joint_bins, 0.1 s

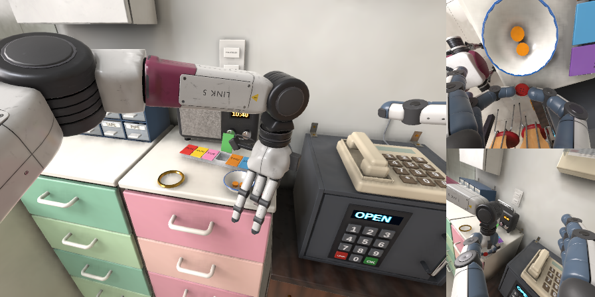R joints 155 80 74 143 59 34 -51, 518 -170 286, 81 58 -7, 56 -74 37, 126, tips 0 -75 145, 23 74 147, 0 74 147, -23 74 147. L joints 127 11 73 83 113 81 42, 592 4 2, 0 0 -100, 91 -41 0, 17, tips 0 20 129, 23 -89 140, 0 -15 130, -23 -89 140. Torso joints 135. Camera 224 20 338, 84 19 -50, 22 -98 0

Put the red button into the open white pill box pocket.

128 128 128 128 128 128 128 255 128 128 128 128 128 128 128 128 128 128 128 128 130 128 129 127 130 131 127 6 128 128 128 128 128 128 128 128 128 128 128 128 128
